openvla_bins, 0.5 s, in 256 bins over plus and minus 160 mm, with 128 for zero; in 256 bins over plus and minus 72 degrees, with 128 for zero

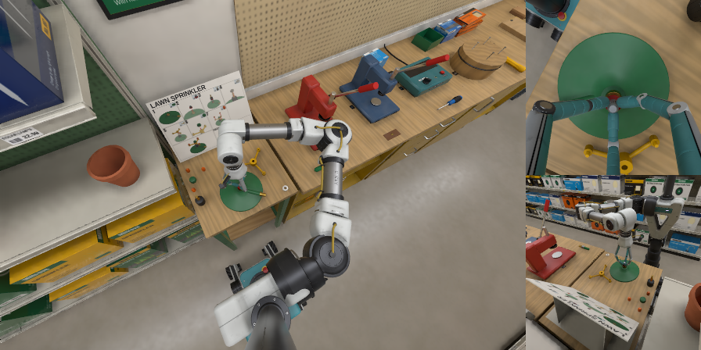R -100 43 906, 1 42 91, -52 -77 36, 11, tips 0 -13 199, 10 6 199, -10 6 199. Camera 910, 0 -42 -91

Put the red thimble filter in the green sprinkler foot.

128 129 131 128 128 128 22 128 124 129 133 131 130 122 132 130
